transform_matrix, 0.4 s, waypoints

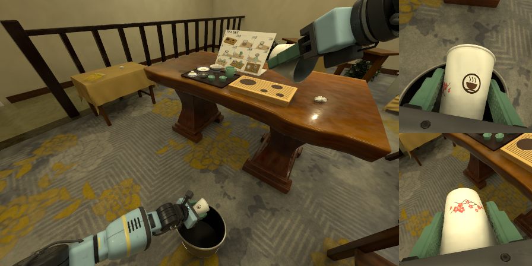R 586 -190 1073, 74 33 -58, 42 -91 2, 58. L 514 -1 442, 40 -57 -72, -80 -60 3, 59. Base. Head 0 41. Camera 245 0 1159, 75 0 -66, 0 -100 0
right matrix: 0.523 0.419 0.742 0.586 0.259 -0.908 0.330 -0.190 0.812 0.020 -0.583 1.073; gripper: 0.058
left matrix: 0.445 -0.802 0.398 0.514 -0.563 -0.596 -0.572 -0.001 0.696 0.031 -0.717 0.442; gripper: 0.059
base: 0.000 0.000 0.000
head: 0.001 0.719

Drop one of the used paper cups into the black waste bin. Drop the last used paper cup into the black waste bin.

right matrix: 0.523 0.418 0.743 0.586 0.259 -0.908 0.329 -0.190 0.812 0.020 -0.583 1.073
left matrix: 0.446 -0.802 0.398 0.514 -0.563 -0.597 -0.572 -0.001 0.696 0.031 -0.717 0.442; gripper: 0.105
